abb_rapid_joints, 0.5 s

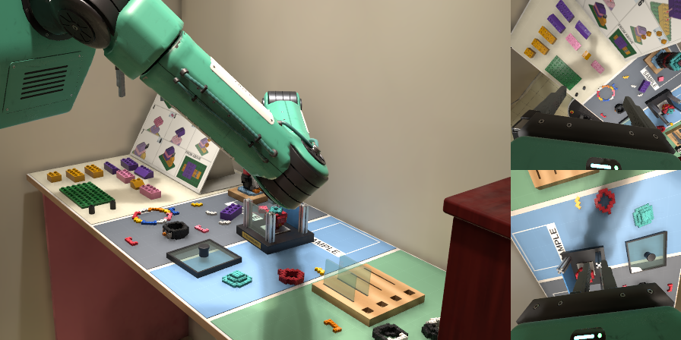R joints 35 32 -46 90 -134 94 -31, 586 -239 139, 0 0 -100, -93 36 0, 21. L joints 72 39 -79 85 76 -88 62, 659 241 290, 0 0 -100, 29 -96 1, 110. Torso joints 812. Base. Camera -616 -992 709, 78 53 -34, 57 -82 2
T_ROB_R: MoveAbsJ [34.8,32.4,-45.9,89.8,-134.0,94.3,-31.5], vmax, fine, tool0;
T_ROB_R: g_MoveTo 20.9;
T_ROB_L: MoveAbsJ [72.0,39.4,-78.6,85.4,76.1,-88.2,61.9], vmax, fine, tool0;
T_ROB_L: g_MoveTo 110.0;
Set_torso [812.3];
Set_base [0.0,0.0,0.0];

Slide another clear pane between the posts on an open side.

T_ROB_R: MoveAbsJ [28.4,45.7,-40.8,94.2,-128.0,89.3,-39.8], vmax, fine, tool0;
T_ROB_L: MoveAbsJ [72.0,39.3,-78.6,85.3,76.1,-88.2,61.9], vmax, fine, tool0;
Set_base [0.1,0.1,0.0];
